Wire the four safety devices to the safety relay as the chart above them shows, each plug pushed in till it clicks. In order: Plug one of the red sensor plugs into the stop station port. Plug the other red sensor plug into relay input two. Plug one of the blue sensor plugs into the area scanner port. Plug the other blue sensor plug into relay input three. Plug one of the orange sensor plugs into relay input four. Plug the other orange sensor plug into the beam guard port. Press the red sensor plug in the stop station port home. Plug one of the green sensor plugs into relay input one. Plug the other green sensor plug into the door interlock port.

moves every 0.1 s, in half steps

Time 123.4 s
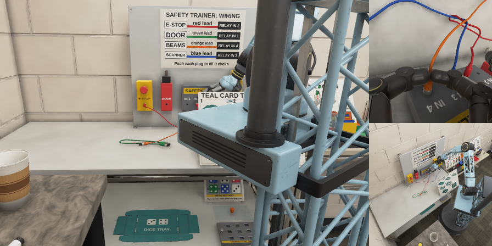C517 R543581587450586508414450489000t500487659i530595676m500509661r470595676e607437506

hold
hold
hold
hold
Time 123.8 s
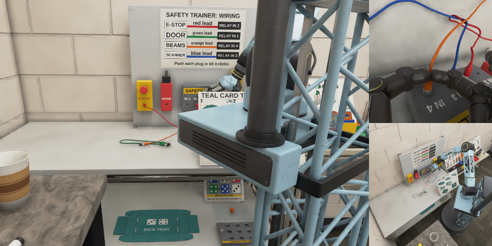C517 R543581587450586508414450489000t500487659i530595676m500509661r470595676e607437506

hold
hold
hold
hold
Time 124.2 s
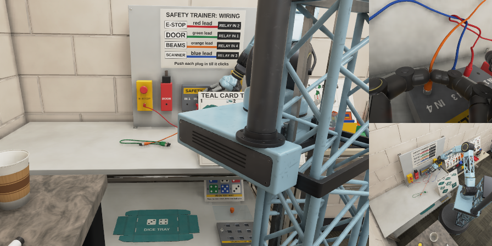C517 R543581587450586508414450489000t500487659i530595676m500509661r470595676e607437506

hold
hold
hold
hold
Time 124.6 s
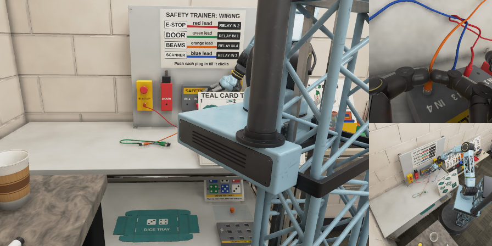C517 R543581587450586508414450489000t500487659i530595676m500509661r470595676e607437506

Rt500514490i500503499m500477484r500503499
Rt500506495i500512494m500489492r500513493
Rt500496498i500522487m500504498r500521488
Rt500493499i500521487m500509499r500526483
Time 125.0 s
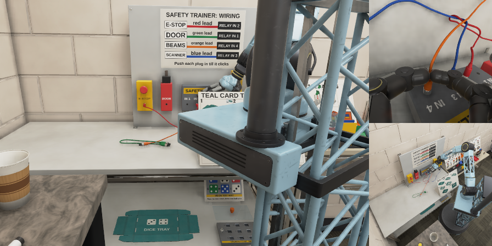C517 R543581586450586508414450489000t500486659i530605671m500509660r470605671e607437506

Rt500492499i500515490m500511499
Ri500509493m500508501r500511491
Rt500497500i500507495m500503500
Ri500506496
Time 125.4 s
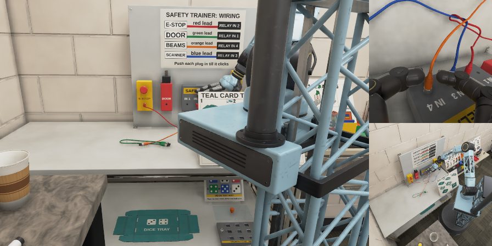C517 R543581587450586509414450489016t500479658i530621659m500519660r470624658e607437506

R502490493t500501500m500499500
R503472480
R492458462499492498500
R472460444499478492500
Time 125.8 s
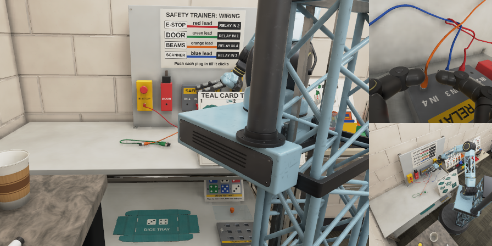C517 R543576582450586508414451487015t500480658i530623658m500518660r470625657e607432502

R453472435499466487500i500502498
R436482428501458485500
R426490430502454482500t500496500m500504500
R415494436502454482500e413470502
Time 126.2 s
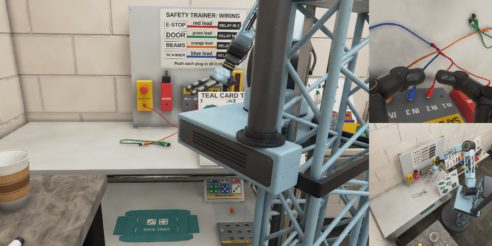C517 R530571567459591496416461462015t500480658i530623659m500518660r470625656e594424499

R408496446502460484500e412476504
R405498455504464488500e417484507
R401500466505468490500e421494511
R398504475505472490500
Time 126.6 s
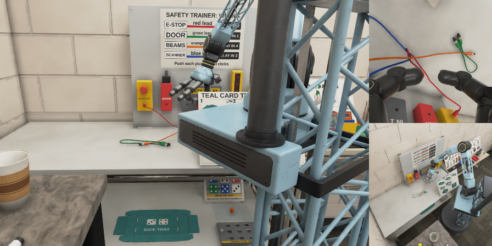C517 R510571557470595489427470439022t500476658i530623659m500522660r470625656e576420500

R396504480503476492500
R395504485504478494500
R398506486504480494500
R395510485506478493500
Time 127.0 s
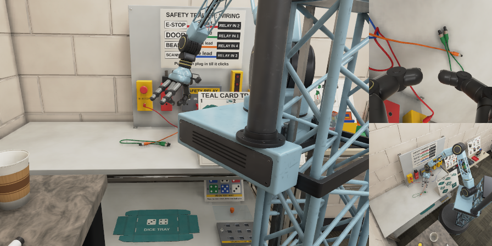C517 R488573553478597487437476426022t500476658i530623659m500522660r470625656e560422504

R397516484506478493500
R400524485506478493500
R405536488507478495500
R409548488509478495500
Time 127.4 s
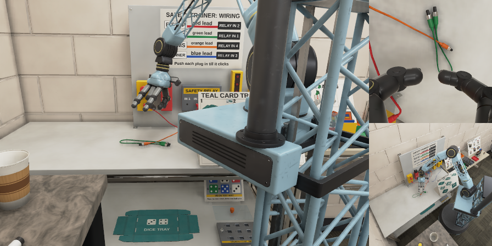C517 R466578550485598488450482415022t500476658i530623659m500522660r470625656e542428508

R418558487509478495500
R427566490507478495500
R443562492506482498500
R461548494506488498500
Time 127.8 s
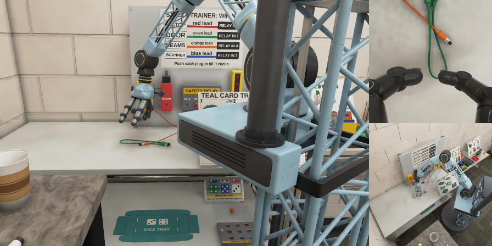C517 R450592548490599490464487408022t500476658i530623659m500522660r470625656e526439513

R476528494504492500500
R490512497
hold
hold
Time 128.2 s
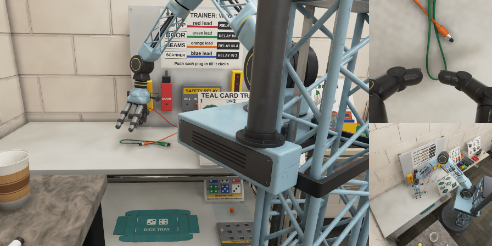C517 R447596547491599492467489406022t500476658i530623659m500522660r470625656e522441514

hold
R500524500502500499500
R500548500501500497500
R497562499
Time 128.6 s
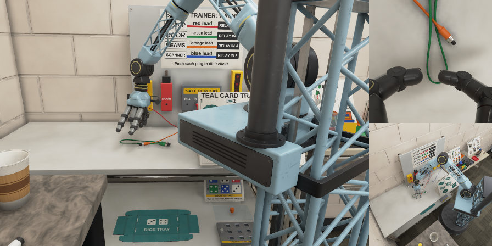C517 R447601547492599492467490406022t500476658i530623659m500522660r470625656e520444515

R498560501
R500552500e476532511
R500542500
R499530498
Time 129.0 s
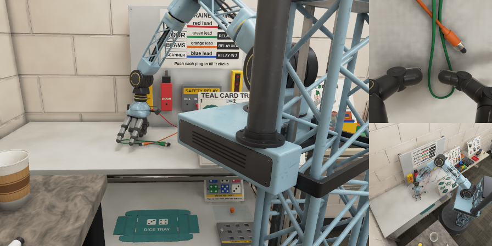C517 R447612547492599492467490406022t500476658i530623659m500522660r470625656e515452518

R502524499
hold
R498504501
hold
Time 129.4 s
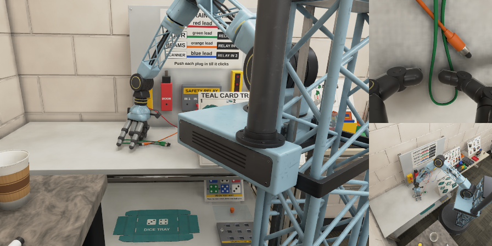C517 R447616547492599492467490406022t500477657i530623659m500522660r470625656e514454519

Rt500503501i500502498m500499500
Rt500506501m500495500
hold
Rm500495500
